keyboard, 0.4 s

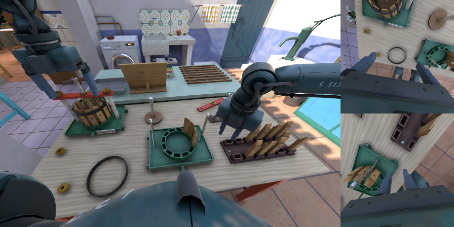R 204 329 246, 1 100 -1, 78 -1 -62, 31. L -293 189 295, -1 100 -2, 99 1 14, 110. Base. Head 7 43. Camera 508, 0 68 73, 100 0 0

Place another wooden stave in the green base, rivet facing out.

R> d48 r1 s5 e16
